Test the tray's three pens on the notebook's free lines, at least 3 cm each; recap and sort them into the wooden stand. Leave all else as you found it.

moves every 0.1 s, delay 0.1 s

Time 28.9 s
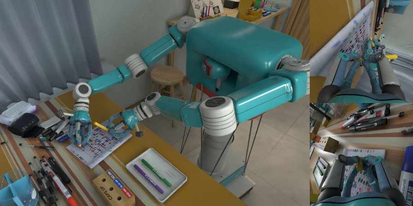C538 R426662397506554416496584554005t500487621i509500620m500506619r492500619e477629490 L456658408415547477495450414009t500511621i512500621m500489621r489500622e546605370

Ri466496466r532496469 Li463498464m499537462r539499457
R501501501i466496466r532495469 Li463498464m499537462r539499457
R501503501i466496466r532495469 L500500501i463498464m499537462r539499457
R501504501i466495466m501476480r532495469 L498500503i463498464m499537462r539499457
Ri466495466r532495469 L495500505i463498464m499537462r539499457
Ri466495465r532495468 L493500507i463498464m499537462r539499457
Rt500529475i466495465r532495468 L491500508i463498464m499537462r539499457
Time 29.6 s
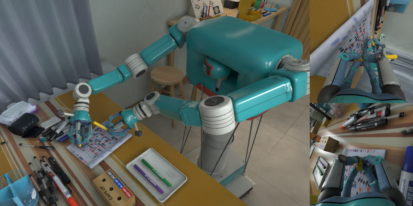C538 R426662397506554416495584554005t500487621i509500620m500505619r492500619e478629490 L455658409415547477495449414009t500511621i512500621m500489621r489500622e546605372

Ri466495466m501477481r532495469 L490500509500501500500i463498464m499537462r539499457
Rt500528476i466495465r532495468 L489500509i463498464m499537462r539499457
Ri466495465r532495468 L489500509500500500500i463498464m499537462r539499457
Ri466495466r532494469 L489500509t499477484i463498465m499537463r539499457
Ri466495466m501477482r532494469 L491501509t499477484i463498465m499537463r539499457
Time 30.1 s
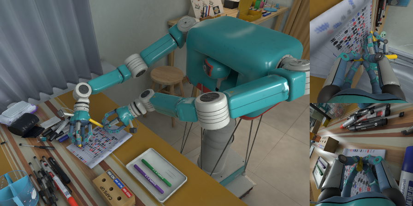C538 R426662397506554416495584554005t500487621i509500620m500505619r492500619e478628490 L449658414415547477495449414009t500511621i512500621m500489621r489500622e543606378

Rt500529475i466495465r532494468 L492500507i463498465m499537463r539499457
Ri466495465m501478482r532494468 L494500505i463498465m499537463r539499457
Ri466494465r532494468 Li463498465m499537463r539499457
Ri466494465r532494468 Li463498465m499537463r539499457
Ri466494466m501478483r532494469 Li463498465m499537463r539499457
Ri466494466r532494469 Li463498465m499537463r539499457
R501502500i466494465r532494468 L499499501i463498465m499537463r539499457
R501498501i466494465r532494468 L500495501t499477484i463498465m499537463r539499456
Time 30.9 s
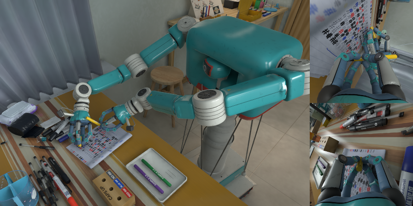C538 R426662397506554416495584554005t500487621i509500620m500506619r492500619e478628490 L447658416415547477495449414009t500511621i512500621m500489621r489500622e542607383

R503491502499498502500i466494465m501479483r532493468 L504490498504498500500i463498465m499537463r539499456
R508482503499495506500i466494465r532493468 L511483493509495500500i463498464m499537462r539499456
R516474505498490511500i466494465r532493469 L523479485518491500500i463498464m499537462r539499456
R524471509498484517500i466494465m501479484r532493469 L536479476529487500500i463498464m499537462r539499456e521495449
R530470512498481523500i466494465r532493469 L546481469537483500500i463498465m498537463r539499456
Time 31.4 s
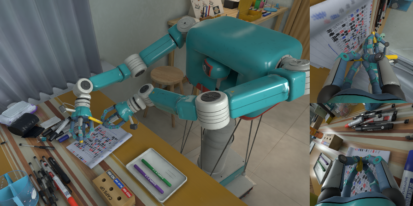C538 R429657398507554416487584553005t500487621i509500620m500506619r492500619e477631495 L450654414416550478499458409009t500511621i512500621m500489621r489500622e544604374

R534469512497478525500i466493465r532493468 L551482466541481499500t499478485i463498465m498537463r539499456
R537469512497476526500i466493466r532493469 L551484467543480499500t499478485i463498465m498537463r539499456
R540469511497476527500i466493466r532493469 L548486468543480499500t499478485i463498465m498537463r539499456
R544471509497475528500i466493466m501480485r532493469 L540488473541481499500t499478485i463498465m498537462r539499455
R550471505498474529500t500529474i466493465r532493469 L531491479540482499500t499478485i463498465m498537462r539499455e543519475
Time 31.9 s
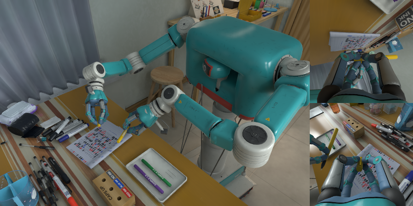C538 R449640405515556419429564531005t500487621i509500620m500506619r492500619e475633508 L477645396423564495535535413009t500511621i512500621m500489621r489500622e567610344

R554471502498473530500i466493465r532493468 L524494485539482499500t499478485i463498465m498537462r539499455e537520483
R557472500497473530500t500529475i466493465r532493469e492485499 L519495488537482499500t499478485i463498465m498537462r539499455e533522489
R553477499497476527500t500528475i466493465r532492468 L514495492533485499500t499478485i463498465m498537462r539499455
R544482497498480522500i466493465r532492469 L510494496527488500500t499478485i463498465m498537462r539499455
R530489496499486515500i466493465r532492468 L507494499518492500500t499478485i463498465m498537462r539499455
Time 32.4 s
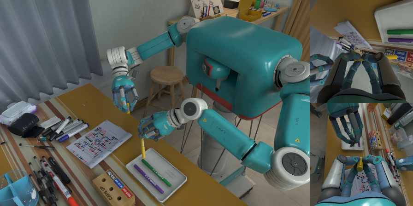C538 R478627406520563425402515487005t500488620i509500620m500506620r492500619e471627509 L490641388423562515557577471009t500511621i512500621m500489621r489500622e586621335

R516495496499493507500t500528475i466493465r533492468 L503495501509496500500t499478485i463498465m498537462r539499455
R507499498500497502500t500528474i465493464r533492468 L501496502503498500500t499478485i463498465m498537462r539499455
Rt500528473i465493464m501476482r533493467 L501498503t499478485i463498465m498537462r539499455
R501499500500500500500t500525478i465493464m500474480r534493467 Lt499478485i463498465m498537462r539499455
R501499500t500523481i465493465r534493467 Lt499478485i463498465m498537462r539499455
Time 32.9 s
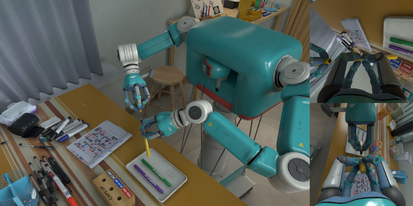C538 R486625404521566428404500473005t500491617i509500620m500510621r491500619e471625506 L491640388422559519559580491009t500511621i512500621m500489621r489500622e589625336

Ri465493465r534493467 Lt499478485i463498465m498537462r539499454
Ri465493465m500474479r534493467 Lt499478485i463498465m498537462r539499454
Rt500524479i465493464r534493467 Lt499478485i463498465m498537462r539499455
Rt500525479i465493464r534493467 Lt499478485i463498465m498537462r539499455
Rt500524480i465493464r534493467 Lt499478485i463498465m498537462r539499454
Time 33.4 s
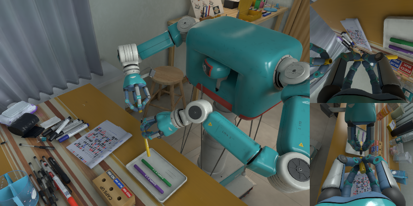C538 R486625404520566428404500473005t500491618i509500620m500509621r491500620e471625506 L491640388422559519559580491009t500511621i512500621m500489621r489500622e589625336

Rt500524481i465493464m500473479r534493467 L501498501t499478485i463498465m498537462r539499454
Ri465493464r534493467 Lt499478485i464498465m498537462r539499454
Rt500524480i465493464m500473478r534493467 Lt499478485i464498465m498537462r539499454
Rt500525479i465493464r534493467 Lt499478485i464498465m498537462r539499454
Ri465493464r534493467 Lt499478485i464498465m498537462r539499454
R501499500500500501500i465493464r534493467 Lt499478485i464498465m498537462r539499454
R502500499499503503500t500525480i465493464r534493467 L501497502t499478485i464498465m498537462r539499454
R503501498497506504500i465493464r534493467 L501496503t499478485i464498465m498537462r539499454
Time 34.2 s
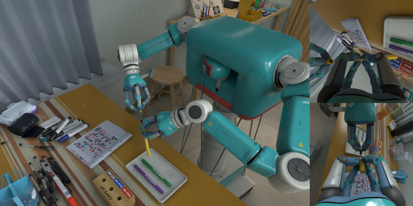C538 R486625404520566428404500473005t500491618i509500620m500509621r491500620e471625506 L491640388422559519559580490009t500511621i512500621m500489621r489500622e589625336

R504503498497507505500t500524480i465493464m500473477r534493466 L500495504t499478485i464498465m498537462r539499454
R504503498497506505500i465494464r534493467 L500495504i464498465m498537462r539499454
R504502497498504504500t500524480i465494463r534493466 L500495504i464498465m498537462r539499454
R503502497499502502500i465494463r534493466 L499495505i464498465m498537462r539499454
R502502497499501501500t500524481i465494464m500472477r534493467 L499495505i464498465m498537462r539499454
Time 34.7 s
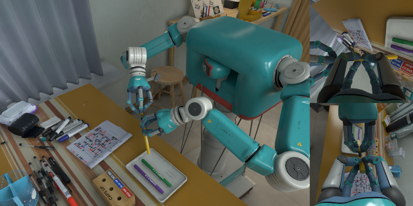C538 R488627402507564423402491483005t500490618i509500620m500509621r491500620e472627506 L491638390422559519559580490009t500511621i512500621m500489621r489500622e588624336

R501502497i465494464r534493467 L500496504t499478486i464498466m498537462r539499454
R502502497i465494464r534493467 L500495504t499478486i464498466m498537463r539499454
R502501497t500525480i465494464r534493467 L500495504t499478486i464498466m498537463r539499454
R502501497t500525479i465494463r534493466 L499495504t499478485i464498465m498537462r539499453
R502502496i465494463m500472476r534493466 L499495504t499478485i464498465m498537462r539499453
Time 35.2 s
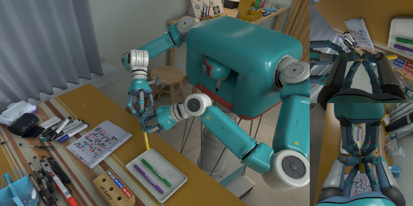C538 R488628401506563423402490485005t500490619i509500620m500509621r491500620e473628505 L491636392422559519559580490009t500511621i512500621m500489621r489500622e586624337

R502502496t500525480i465494463r534493466 L499495504t499478485i464498465m498537462r539499453
R502502497t500524481i465494463r534493466 L499495505t499478485i464498465m498537462r539499453
R503503496i465494464r534493467 L499494507t499478485i464498466m498537462r539499453
R504505495t500523482i465494464r534493466 L499493509t499478485i464498466m498537462r539499453
R504506494t500523483i465494464r534493466 L499491510t499478485i464498466m498537462r539499452
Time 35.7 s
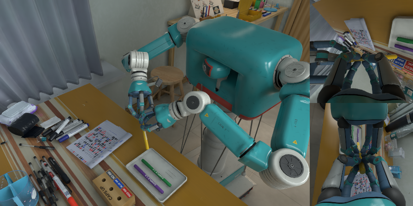C538 R488629399506563422402490485005t500490619i509500620m500509621r491500619e473629504 L490635392422560517560580491009t500511621i512500621m500489621r489500622e584623337

R505507493i466500467m500466465r534500467 L499489512t500473477i463500464m500536464r538500461
R505507492 L498489513
R501498501500500500500 L501499501500501501500
R502498502 L502499501501502502500
hold
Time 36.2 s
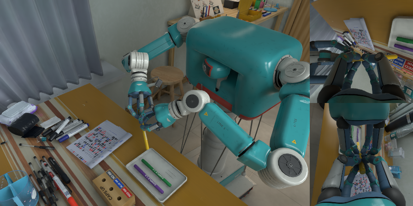C538 R488629399506563422402490485005t500490619i509500620m500508620r491500619e473629504 L490635393422560517560580491008t500510621i511500621m500489621r489500622e584623337

hold
R501499500
L500498502
R502499500501500500500t500518488i473500479m500474478r526500479
R502499501501500499500t500505497i491500495m500491495r509500495 L500499502501501501500
Rt500499500i501500500m500501500r499500500
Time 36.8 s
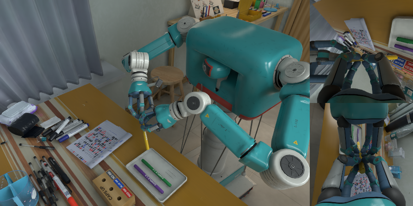C538 R488630399506563423402490485005t500490619i509500620m500508620r491500620e473629503 L490635392422560518559580491008t500510621i511500621m500489621r489500622e585623337

R502499500500501499500t500498500i502500500m500502500r499500500 L501498502500500500500
R502499500500501499500t500497500i503500500m500503500r498500500
R501497503t500495500i505500500m500504500r496500500 L500499500
R499494506t500487502i513500501m500514501r487500501 L500500497501499501500
R498490509500499499500t500483504i513500502m500513502r486500502 L499500488504494504500
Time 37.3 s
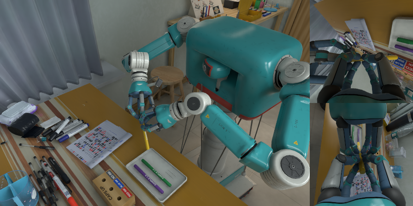C538 R488629399506563423401492486012t500487619i513500620m500512621r487500620e473629503 L491635393422559519559580491008t500510620i511500621m500489621r489500622e585624337

R497489511500498499500t500491503i510500502r489500502 L497498479507487507500
R497490510501497498500t500498502r495500502 L492493468513477513500
R497492508502496497500i502500501 L487487461518468518500
R497493506501495497500 L485485455521463521500
R498494505501494497500m500501500 L484484452523461522500
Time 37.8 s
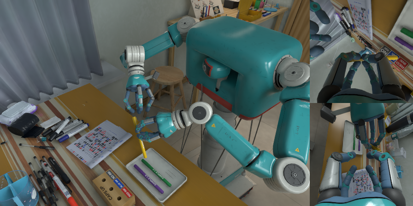C538 R487625404511564424402495481037t500474623i525500623m500525623r474500623e471627507 L486633379409542500541588524008t500510620i511500621m500489621r489500622e591636341

R498494505501495497500 L483484452523462522500
R498494505501495497500t500499500 L480486454520464521500e474524545
R498496504501496497500 L476493459515472516500e471509534
R499497502501498498500 L473500466510481511500e473499523
R501497501 L474507475506490506500
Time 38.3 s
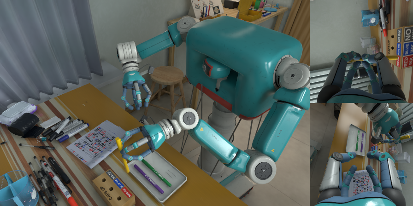C538 R486623407522564427404501472038t500474623i526500623m500526623r474500623e470625508 L475627353414517451479575563008t500510620i511500621m500489621r489500622e582652362

R501498501 L478510483t500474479r538500462
L487509491
L494505497
L498502500
hold
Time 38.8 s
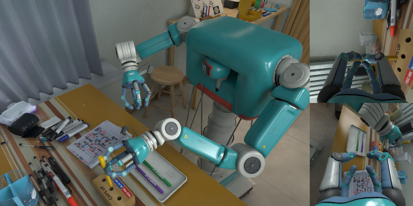C538 R486623407523565427404502472038t500474623i526500623m500526623r474500623e470625508 L466632344418516445470570565008t500510621i511500621m500489621r489500622e576650366

hold
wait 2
L502501501
L502503503499500500500
L502504504
L502504504
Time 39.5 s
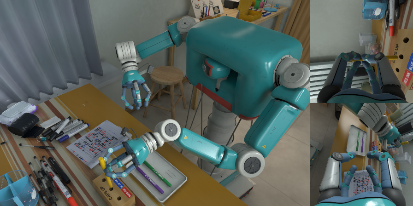C538 R486623407523565427404502472038t500474623i526500623m500526623r474500623e470625508 L466633344418516445470570564008t500510621i511500621m500489621r489500622e576651367

L502503503
L501502502
L500503499
L500504496
L500503495
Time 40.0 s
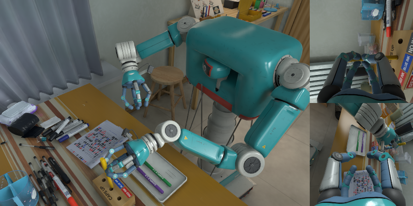C538 R486623407523565427404502472038t500474623i526500623m500526623r474500623e470625508 L466636345418515445470571564008t500510621i511500621m500489621r489500622e577652368

L499503495
L500504497
L501504498
hold
L500500500
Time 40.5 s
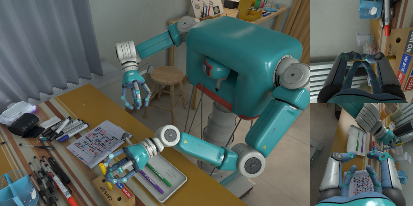C538 R486623407523565427404502472038t500474623i526500623m500526623r474500623e470625508 L466638343418516445470570564008t500510621i511500621m500489621r489500622e578652368

L500499501499500501500
hold
hold
L502505501498500502500e504503501
L503512503497500504500e508508504
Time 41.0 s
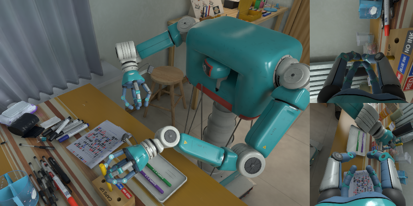C538 R486623407523565427404502472038t500474623i526500623m500526623r474500623e470625508 L466639343418515445470571564008t500510621i511500621m500489621r489500622e578653368

L504516503497500505500
L503515503497500505500t500480485i469499474m500531474r532499473
L503510502t500493496i488500493m500512493r513500493
L502505502t500501500i501500500m500499500r499500500
Lt500502500i502500500m500498500r498500500
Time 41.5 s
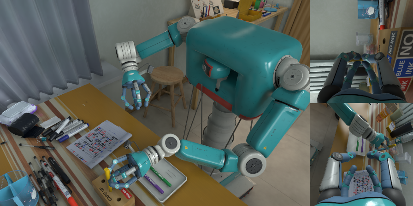C538 R486623407523565427404502472038t500474623i526500623m500526623r474500623e470625508 L467646345417507444465571561008t500510621i511500621m500489621r489500622e582657372

L501500501t500503500i503500500m500497500r497500500
Lt500504500i503500500m500497500r496500500
Lt500509501i508500500m500492500r490500500
Lt500508502i508500501m500492501r491500501
Lt500507502m500493501
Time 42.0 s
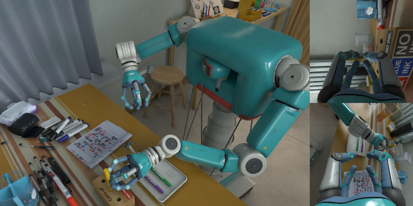C538 R486623407523565427404502472038t500474623i526500623m500526623r474500623e470625508 L467647345417506444465571561019t500516621i517500622m500484622r483500622e582658372

Li504500501
Li502500501m500498501
Lt500501500
hold
hold
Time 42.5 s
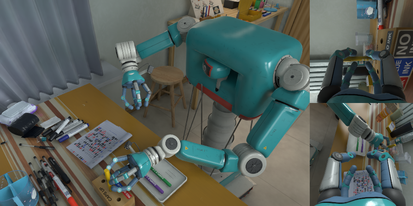C538 R486623407523565427404502472038t500474623i526500623m500526623r474500623e470625508 L467647345417506444465571561033t500523623i523500623m500477623r477500623e582658372

hold
hold
hold
hold
hold
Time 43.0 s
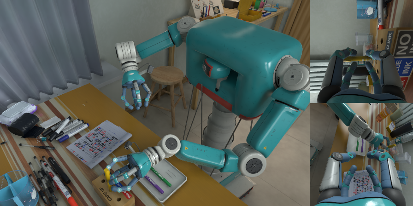C538 R486623407523565427404502472038t500474623i526500623m500526623r474500623e470625508 L467647345417506444465571561034t500523623i524500623m500477623r477500623e582658372

hold
hold
hold
hold
L505497503
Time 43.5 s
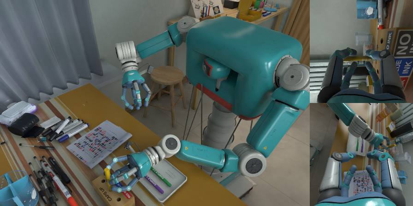C538 R486623407523565427404502472038t500474623i526500623m500526623r474500623e470625508 L467647345417506444465571561034t500523623i524500623m500477623r477500623e582658372

L510496507
L517495512499502497500
L522495515497504492500e519502487
L524495517494510482500e519492469
L523497517491516472500e515479455
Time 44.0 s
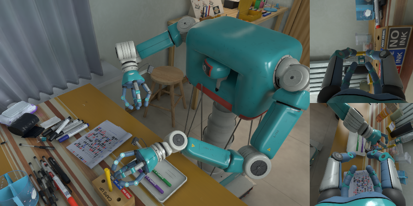C538 R486623407523565427404502472038t500474623i526500623m500526623r474500623e470625508 L474646349416510447471574560034t500523623i524500623m500477623r477500623e588659370

L521499518488520464500e505466449
L520499517487522459500
L519499517487524457500
L518499516487524457500
L518500516487523458500
